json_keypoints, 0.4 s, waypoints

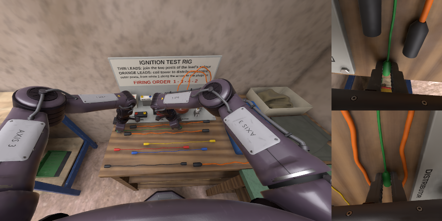R 542 -117 15, 0 -42 -91, 100 0 0, 13. L 540 279 15, 0 42 -91, -100 0 0, 13. Base. Head -3 48. Camera 134 -3 645, 66 -4 -75, -6 -100 0
{"right": {"points": [542.0, -66.9, 124.0, 525.4, -117.3, 15.1, 558.6, -117.3, 15.1]}, "left": {"points": [539.8, 228.6, 123.8, 523.1, 279.4, 15.1, 556.3, 279.4, 15.1]}, "base": [0.0, 0.0, 0.000], "head": [-0.058, 0.839]}

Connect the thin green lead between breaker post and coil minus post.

{"right": {"points": [542.4, -105.5, 158.8, 531.4, -107.1, 38.9, 551.9, -107.2, 38.8]}, "left": {"points": [539.6, 265.6, 158.2, 529.6, 268.3, 38.2, 549.6, 268.3, 38.2]}, "base": [-0.1, 0.1, 0.000]}
